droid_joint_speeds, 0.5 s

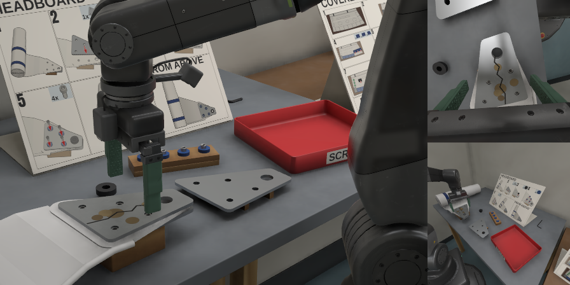R joints -60 8 99 0 72 -32, 287 263 91, 0 0 -100, -100 -4 0, 110. Torso joints 319. Base. Camera -519 575 530, 81 -43 -40, -47 -88 1

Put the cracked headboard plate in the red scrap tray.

[-0.01, 0.02, 0.04, 0.00, -0.06, 0.01, 0.00, 0.000, 0.000, 0.000, 0.000]
